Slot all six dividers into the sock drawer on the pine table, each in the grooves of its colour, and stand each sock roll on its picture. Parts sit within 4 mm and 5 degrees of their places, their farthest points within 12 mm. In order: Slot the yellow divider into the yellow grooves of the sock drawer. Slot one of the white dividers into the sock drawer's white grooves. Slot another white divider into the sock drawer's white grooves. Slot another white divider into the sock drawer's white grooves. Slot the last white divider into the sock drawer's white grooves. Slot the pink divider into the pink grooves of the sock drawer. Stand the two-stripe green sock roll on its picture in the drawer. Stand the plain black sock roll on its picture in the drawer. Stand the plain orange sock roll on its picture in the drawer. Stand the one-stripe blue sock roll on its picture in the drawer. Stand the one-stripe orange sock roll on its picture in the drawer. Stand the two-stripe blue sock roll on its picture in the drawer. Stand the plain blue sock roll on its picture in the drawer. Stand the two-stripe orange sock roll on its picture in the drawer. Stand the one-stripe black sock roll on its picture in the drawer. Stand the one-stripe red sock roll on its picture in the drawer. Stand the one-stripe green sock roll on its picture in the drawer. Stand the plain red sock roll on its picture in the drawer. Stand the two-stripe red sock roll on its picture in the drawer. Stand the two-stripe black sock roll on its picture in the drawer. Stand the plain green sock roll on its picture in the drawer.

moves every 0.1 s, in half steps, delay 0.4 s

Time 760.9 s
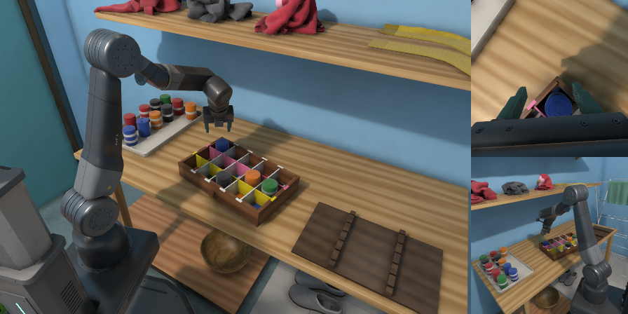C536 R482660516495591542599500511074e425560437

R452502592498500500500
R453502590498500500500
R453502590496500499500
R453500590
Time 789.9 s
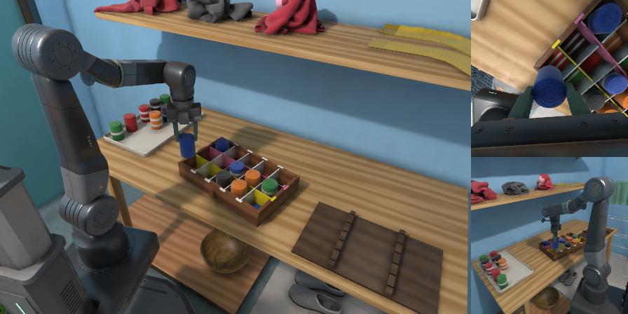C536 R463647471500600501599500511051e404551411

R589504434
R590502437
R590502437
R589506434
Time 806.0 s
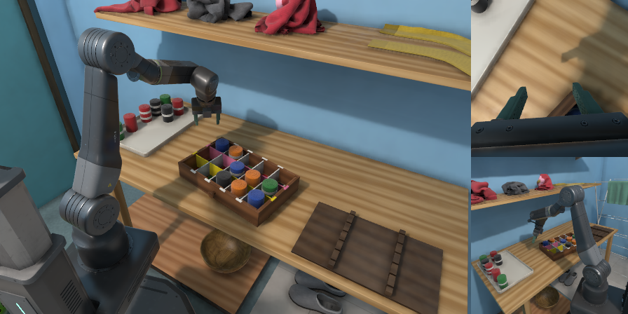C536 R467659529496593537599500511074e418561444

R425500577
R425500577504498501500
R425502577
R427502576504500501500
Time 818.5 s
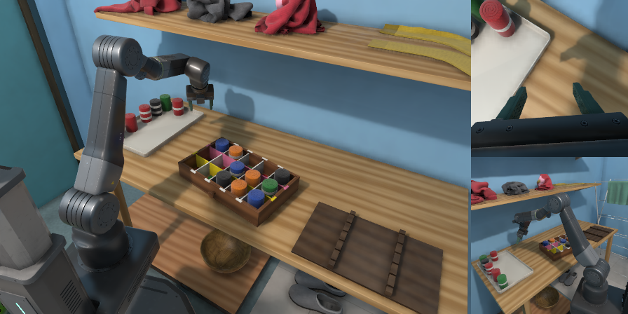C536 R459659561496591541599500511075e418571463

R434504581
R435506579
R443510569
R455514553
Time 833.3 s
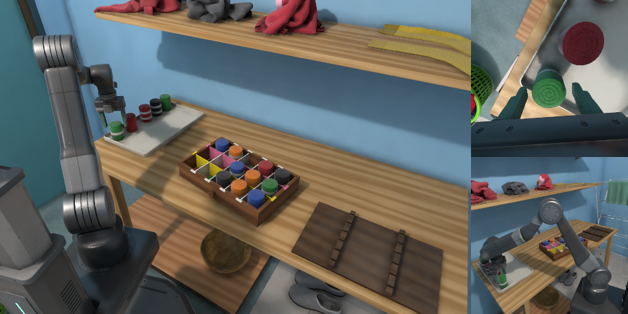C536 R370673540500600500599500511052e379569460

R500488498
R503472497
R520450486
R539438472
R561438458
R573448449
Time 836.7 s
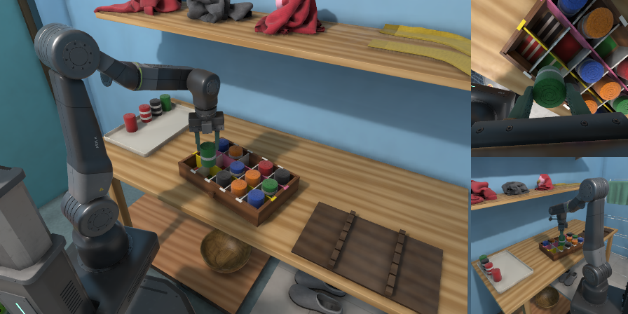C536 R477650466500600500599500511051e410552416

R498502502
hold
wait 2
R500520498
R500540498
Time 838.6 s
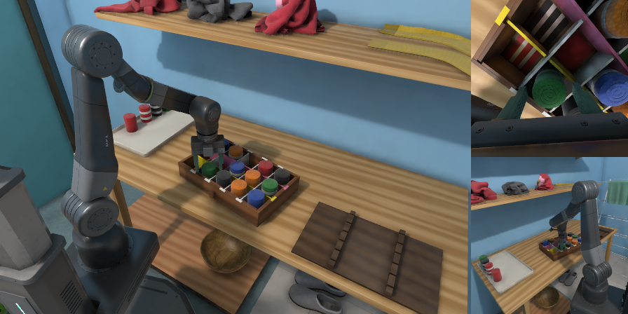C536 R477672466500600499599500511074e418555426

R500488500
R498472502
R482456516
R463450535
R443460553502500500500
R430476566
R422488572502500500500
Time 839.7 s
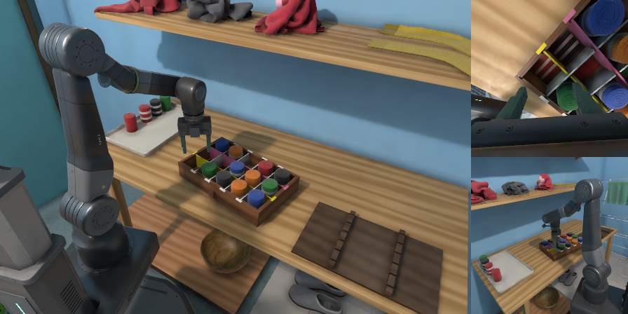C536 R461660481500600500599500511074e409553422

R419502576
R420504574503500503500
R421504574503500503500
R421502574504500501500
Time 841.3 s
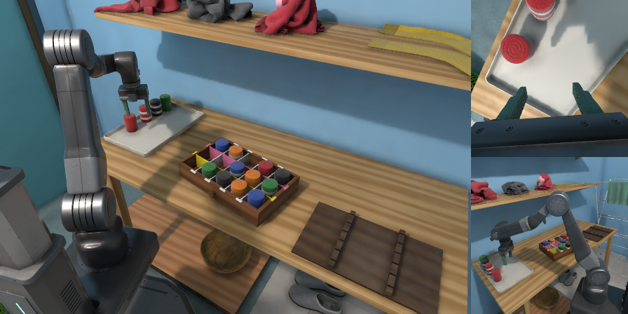C536 R393660546499600508599500511074e390565457

R484516515
R495510505
hold
hold
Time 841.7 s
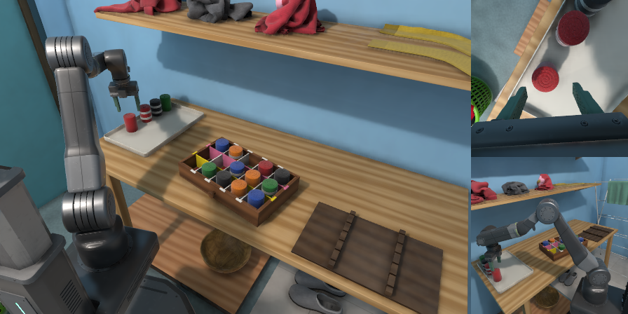C536 R381663557499600508599500511074e384572466

hold
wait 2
R503500497
hold
hold
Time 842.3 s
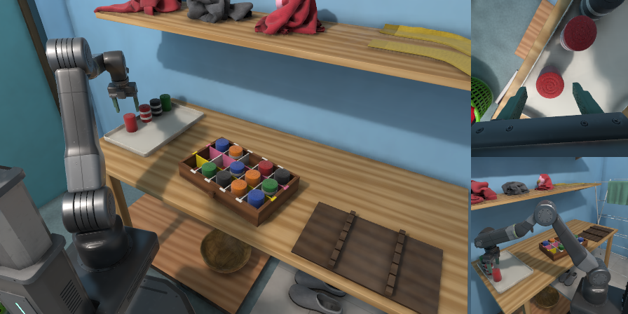C536 R380664558499600509599500511074e384572466

hold
R500518500
R500536500
R500542500
R500538498
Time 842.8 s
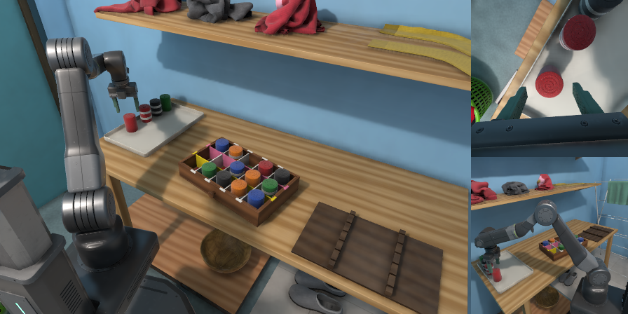C536 R381664558499600509599500511074e384572466

R500524498
hold
hold
R500500498500500500462
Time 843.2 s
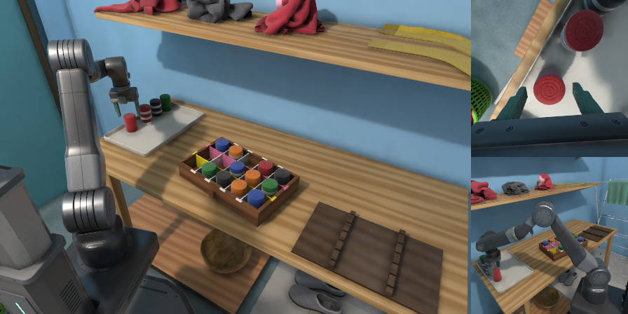C536 R381671558499600509599500511074e383574468

hold
hold
hold
hold
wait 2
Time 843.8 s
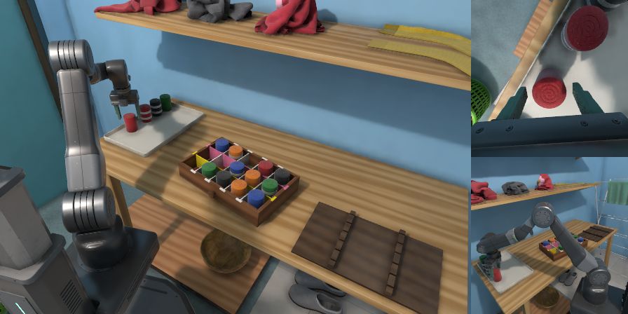C536 R381673558499600509599500511074e383575469

hold
R500486498
R505470497
R522448485
R542436469
R562438455
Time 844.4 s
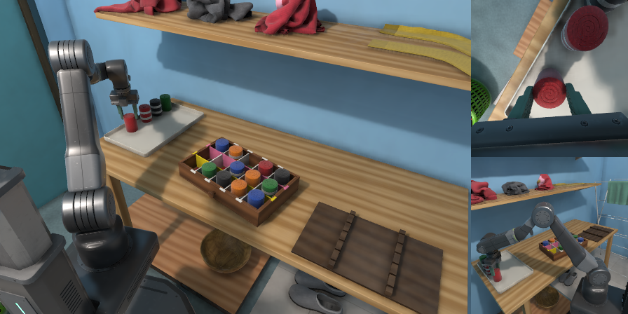C536 R381673558499600509599500511051e383575469

R574450445
R581458441
R584466437
R586472438
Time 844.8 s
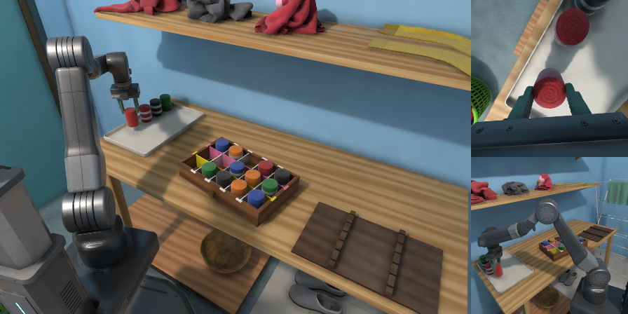C536 R385662555499600509599500511051e386570463

R586478438
R587482436
R588486436
R588490436
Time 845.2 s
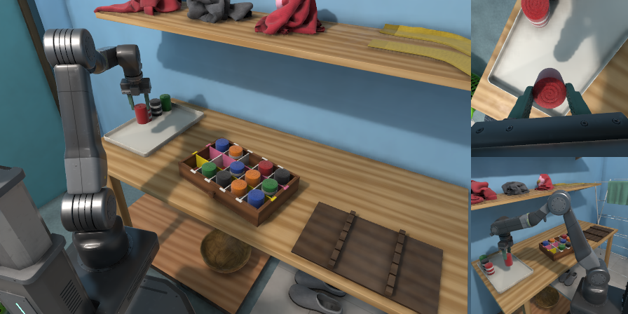C536 R402653542499600509599500511051e394562451

R588492436
R589496434
R589498434
R588500436
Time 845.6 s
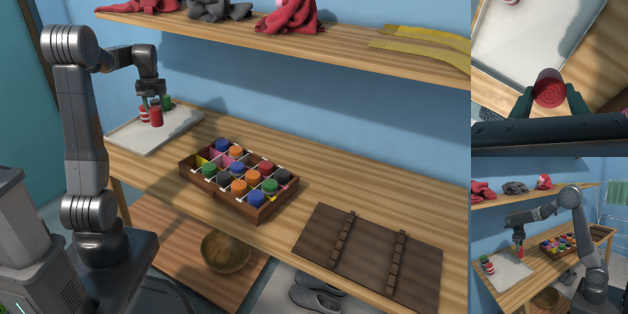C536 R421648528499600509599500511051e400557440

R588502436
R588502436
R588500436
R588502436
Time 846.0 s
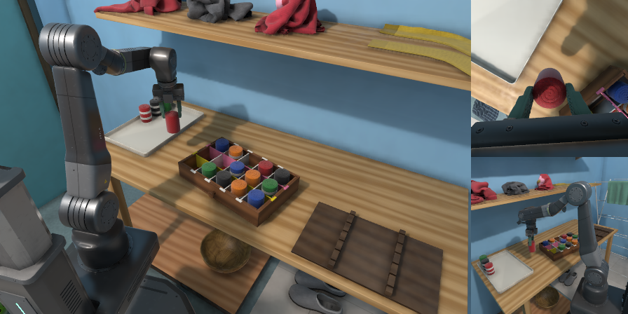C536 R443647513498600509599500511051e406554430

R588502436
R588504438
R586506440
R574510447
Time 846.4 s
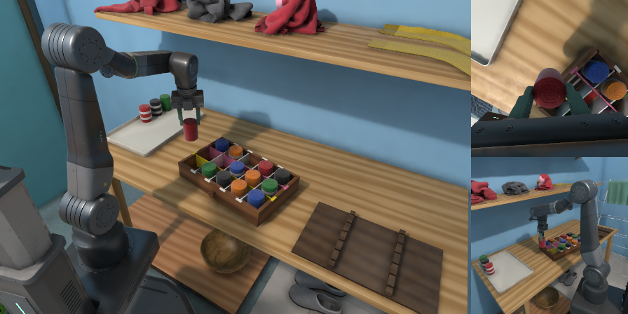C536 R462647499499600509599500511051e411554426

R559510456
R540512470
R522512485
R510508494
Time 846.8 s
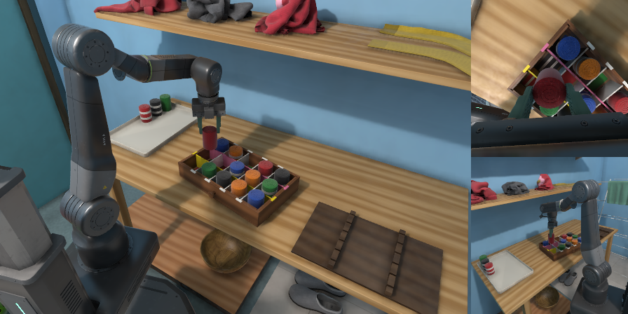C536 R481648485498600509599501511051e417555425

R502504498
hold
hold
hold
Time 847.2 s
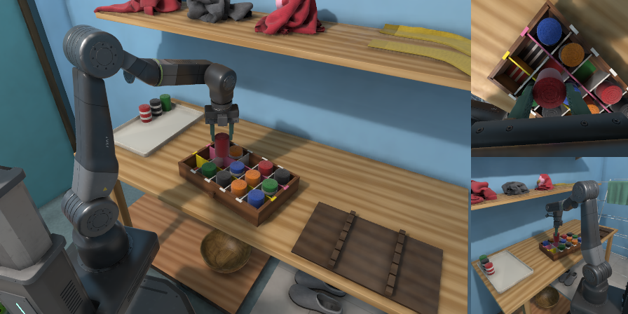C536 R489650480499600509599500511051e420555426

hold
R498502500
hold
R498502502
hold
R498500500
hold
R498510498
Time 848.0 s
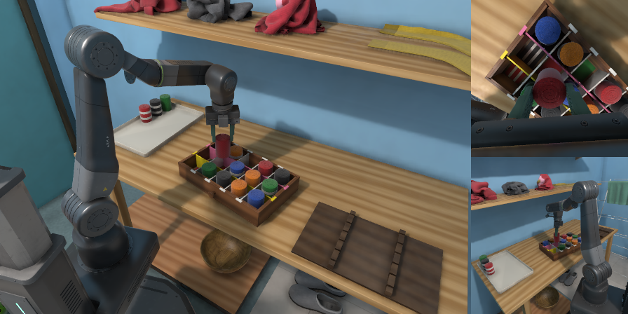C536 R489650480499600509599500511051e420555426

R500528498
R500550498
R500572500
R498578500
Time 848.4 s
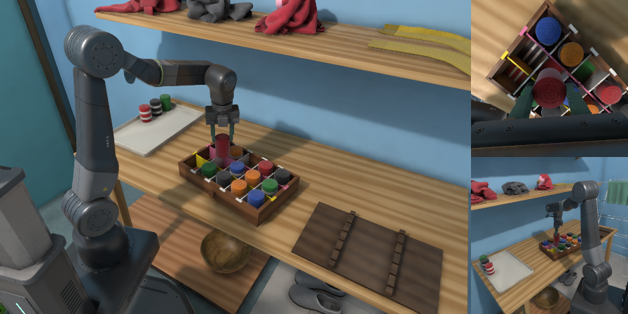C536 R489650480499600509599500511051e420555426

R498570500
R500552500
R500534500
R498518498500500500523
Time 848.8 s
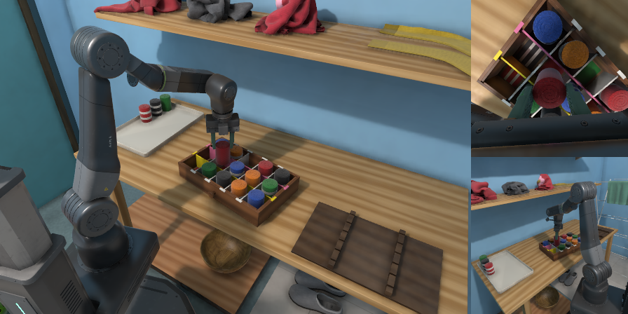C536 R489662480499600509599500511051e424557430

R498508498
hold
hold
hold
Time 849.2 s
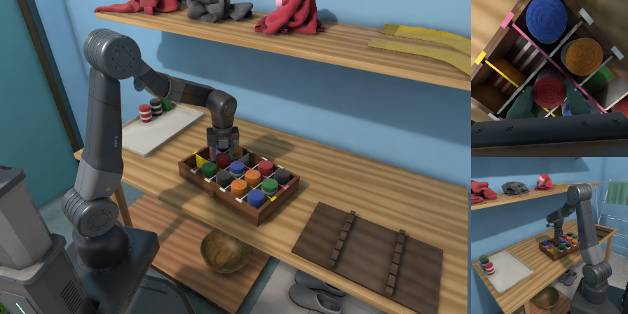C536 R489671480499600509599500511051e427559433

hold
hold
hold
R500486500
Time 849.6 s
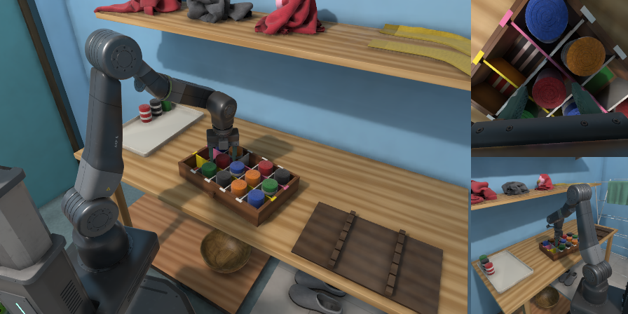C536 R489672479499600509599500511074e427559433

R495470503
R479456520
R460450540
R441458560
R428474574502500500500
R422490581
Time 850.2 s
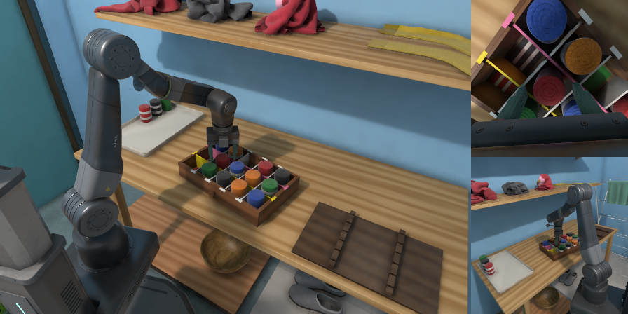C536 R488668480499600509599500511074e424558431

R420496580504500501500
R420500580
R420502580504500501500
R422504583
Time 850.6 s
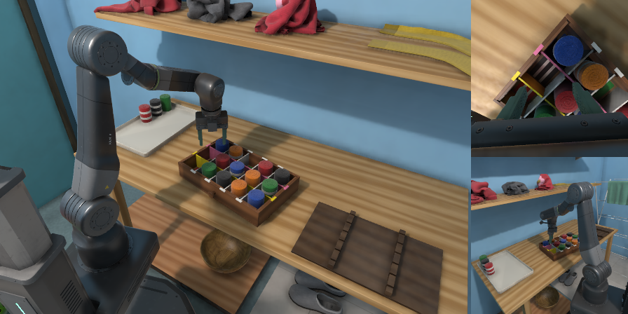C536 R477660492499600509599500511074e418557432

R422502581504498501500
R422502581
R422500581504500501500
R422502581
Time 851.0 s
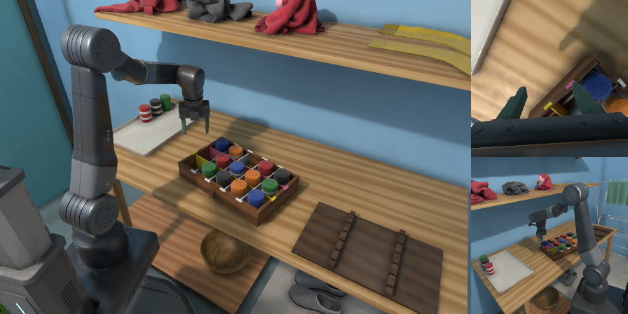C536 R458660512499599511599500511074e412558439

R420502580504500501500
R420502580
R422500581504500501500
R422502581
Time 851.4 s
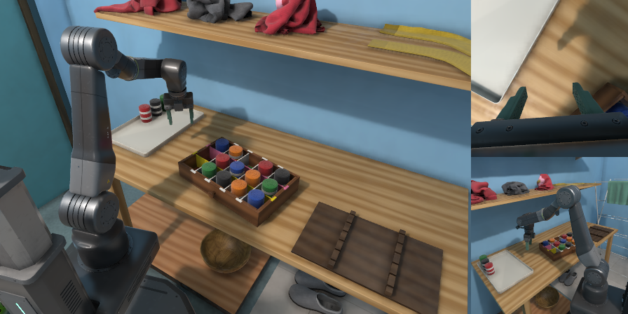C536 R443660527499599512599500511074e408560445

R423502579504500501500
R423502579
R422502581504500501500
R423504579
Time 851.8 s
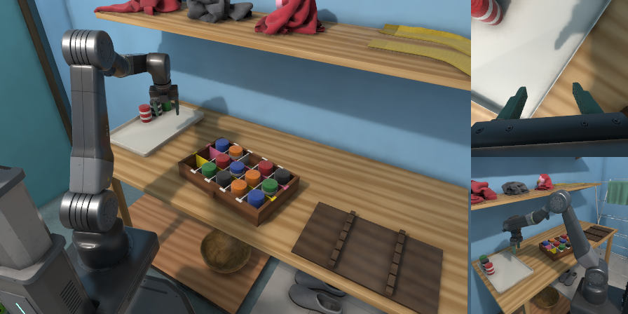C536 R423659548499599514599500511074e401566459

R425506577
R435510567
R447516553504500501500
R465516535
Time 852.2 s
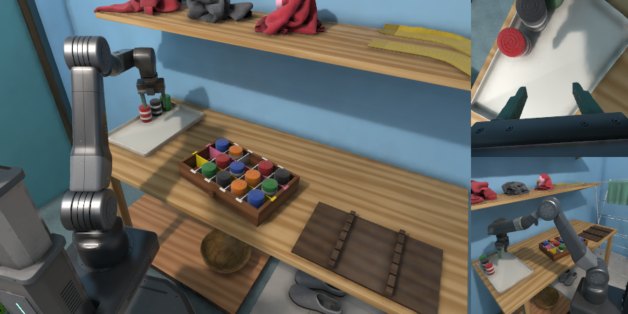C536 R406660565499599516599499511074e394574470

R481516518
hold
R498504500
hold
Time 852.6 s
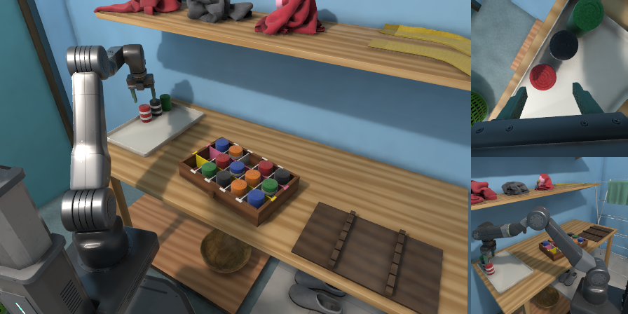C536 R393662579499598517599500511074e388583480

hold
hold
hold
R503500497
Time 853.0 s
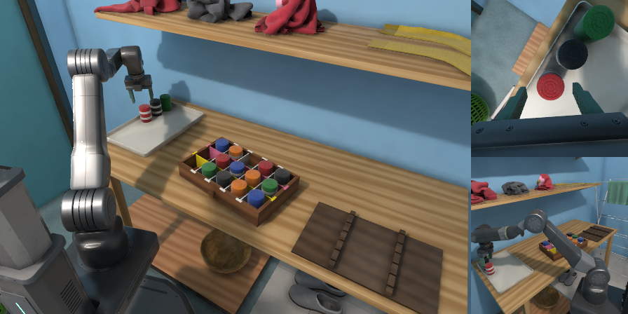C536 R392664581498598518599500511074e388584481

hold
hold
R500500498
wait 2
R502518498
R502534498
R500542498
R500536498
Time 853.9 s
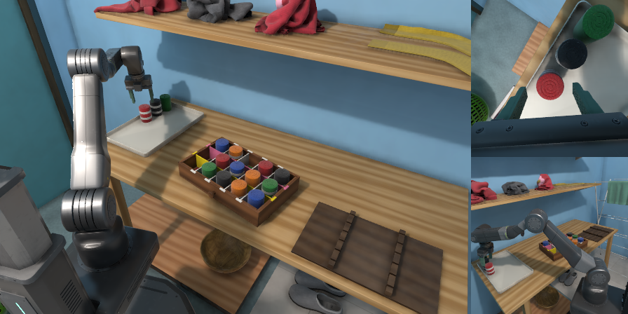C536 R392664580498598518599500511074e388584480

R500522498
hold
R500500498
R500500498500500502462
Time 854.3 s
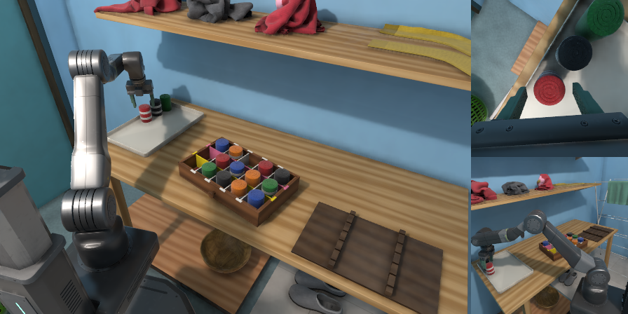C536 R392671580498598518599500511074e388586482

hold
hold
hold
hold
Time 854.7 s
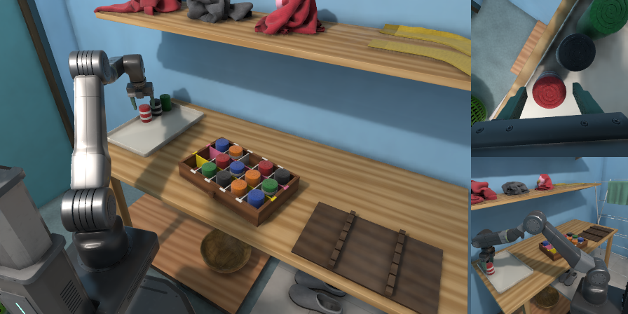C536 R392672580498598518599500511074e388586482

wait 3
R500486498
R503468495
R516446475
R531436454
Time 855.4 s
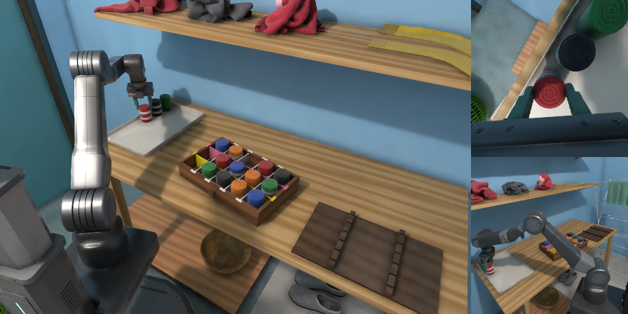C536 R392672580498598517599501511051e388586482

R546438435
R555448422
R558458415
R561466411
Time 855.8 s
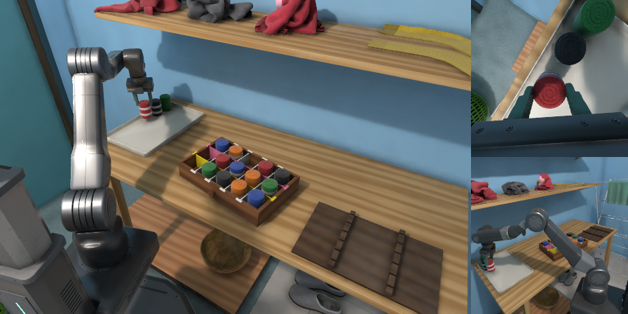C536 R394664577498598518599500511051e389583479

R562472409
R562476408
R564482408
R564488410
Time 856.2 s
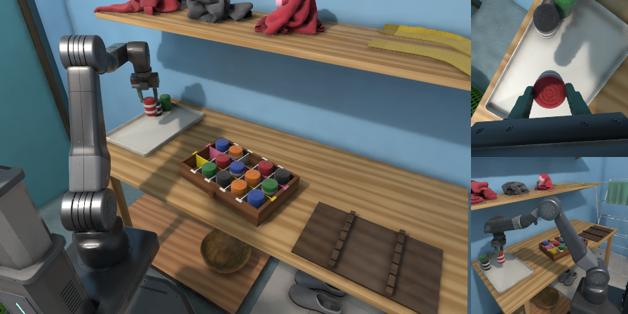C536 R408652558497598518599501511051e396567460

R564490410
R564492408
R564496408
R564500408
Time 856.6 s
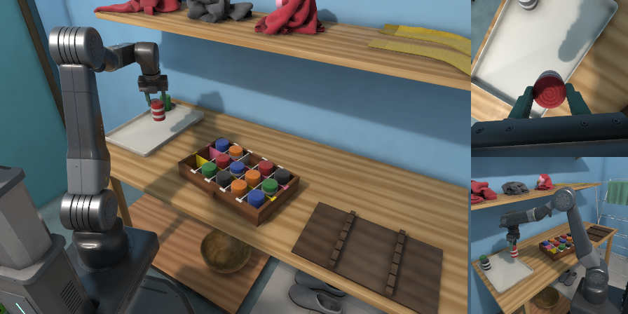C536 R420648541497598518599501511051e400560448

R564500408
R564500408
R562502408498500498500
R562502409
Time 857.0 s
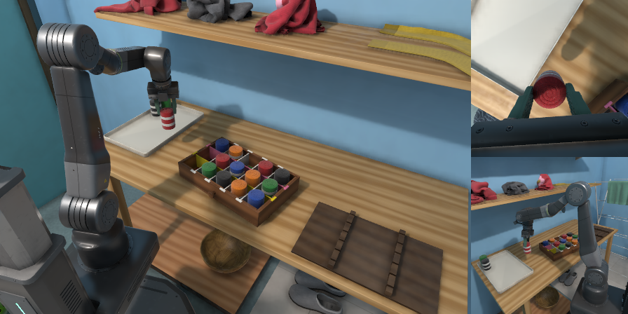C536 R436647518497598518599501511051e404554429

R564504410
R563506412
R555508422
R545510436
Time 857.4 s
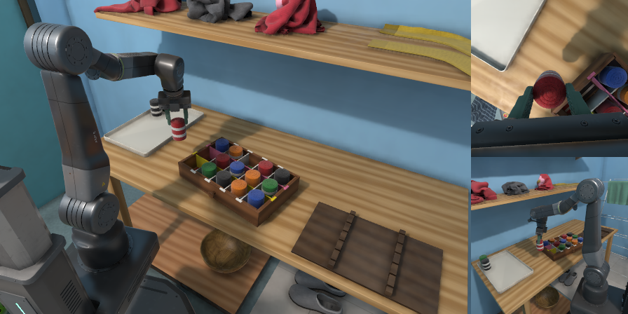C536 R448647500498598518599500511051e404552420

R530512458
R516514477
R506510491
hold
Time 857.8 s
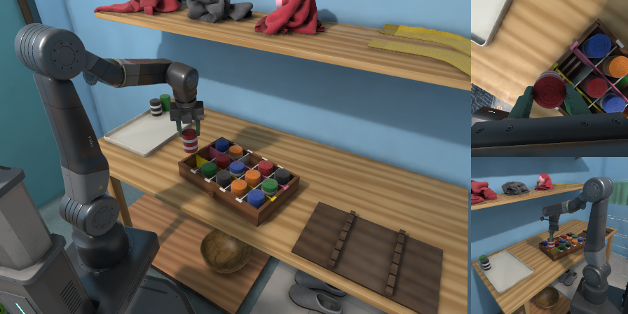C536 R460648483498598518599500511051e403551412

hold
hold
hold
hold
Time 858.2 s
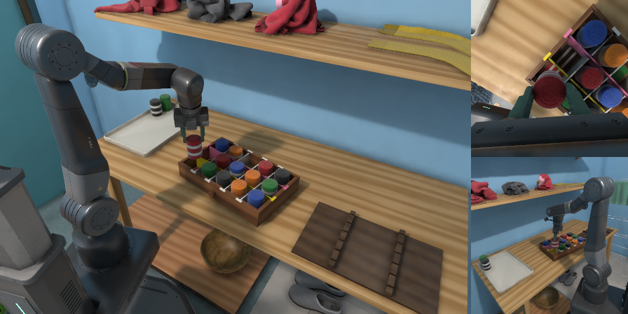C536 R463650478498598517599500511051e404551411

R500502502
hold
R498502502
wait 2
R500520498
R500540498
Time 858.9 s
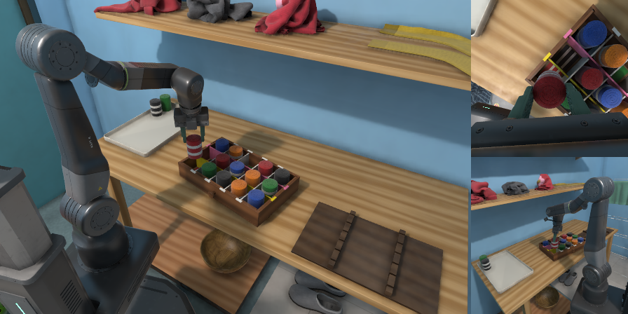C536 R463650478498598517599500511051e404551411

R500562500
R498576500
R498576500
R500562500
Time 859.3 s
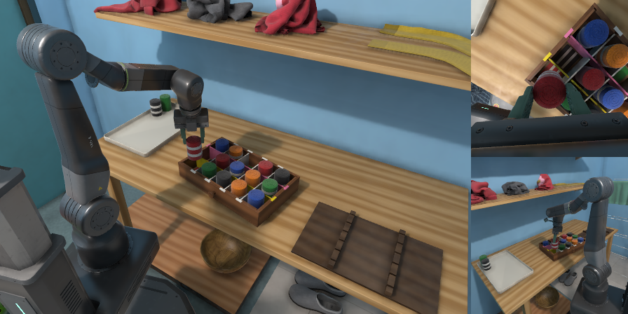C536 R463654478498598517599500511051e405551413

R500542500
R500524498502500500523
R498512498
R498504500500500500500
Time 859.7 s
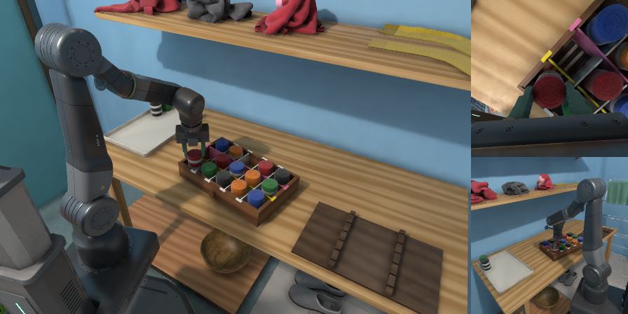C536 R463669478498598517599500511051e411553421

hold
R500502500
hold
hold
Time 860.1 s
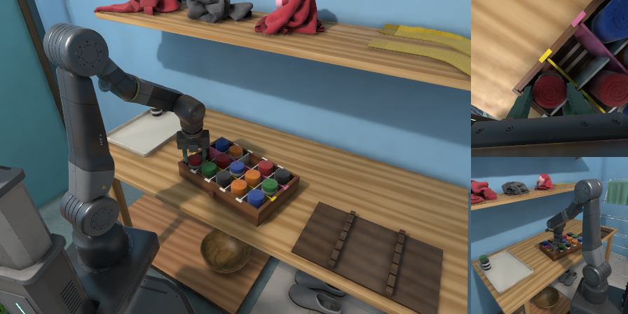C536 R463672478498598518599500511065e412553422

hold
R500488500
R497472503
R487458522
R475452546
R464460570502500500500
R454476586504500501500
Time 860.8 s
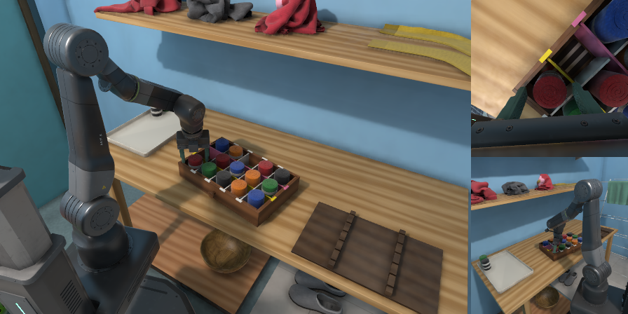C536 R463670478498598518599500511074e411553420

R450488593506500501500
R450494595508500502500
R450500595508500502500
R449502597508500502500
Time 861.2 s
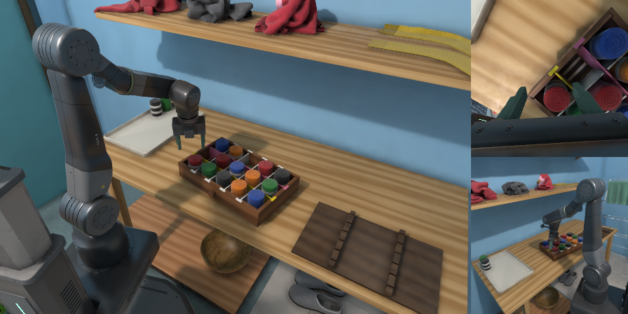C536 R457661490498598518599500511074e408553421

R449502597508498500500
R450502595508500500500
R450500595510500502500
R450500595510500502500
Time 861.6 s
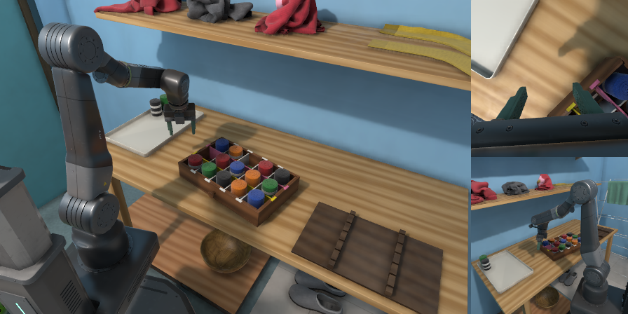C536 R446659511497597523599500511074e407555431

R450502595508500502500
R450502595508500502500
R450502595508500502500
R450500595508500500500
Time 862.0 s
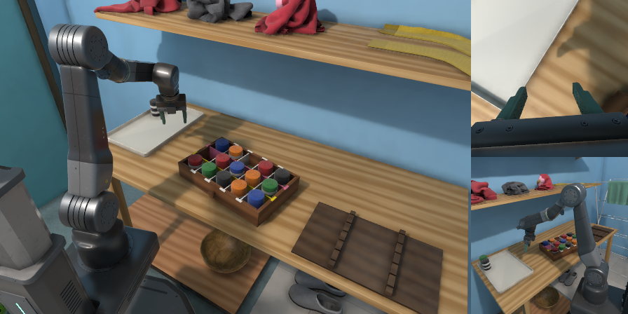C536 R436659529497596528599500511074e406557439

R450500595510500500500
R450500595510500502500
R450502595508500502500
R450502593508500500500
